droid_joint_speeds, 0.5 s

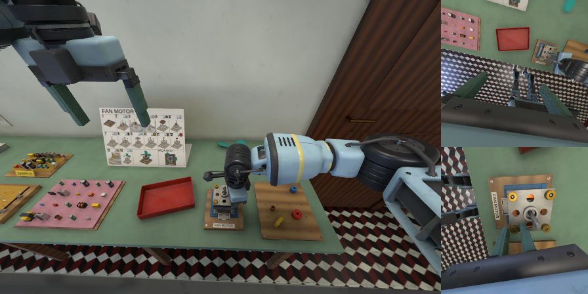R joints 101 19 -101 103 -98 79 165, 410 -34 112, 0 0 -100, 98 18 0, 23. L joints 130 44 -73 108 118 -115 72, 377 212 463, 0 0 -100, 0 -100 0, 110. Torso joints 479. Base. Head 2 42. Camera 145 3 607, 74 3 -67, 3 -100 0

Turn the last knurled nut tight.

[0.06, -0.02, -0.07, 0.00, 0.04, -0.05, -1.66, 0.79, 0.00, 0.00, 0.00, 0.00, 0.00, 0.00, 0.00, 0.00, 0.000, 0.000, 0.000, 0.000, 0.00, 0.00]
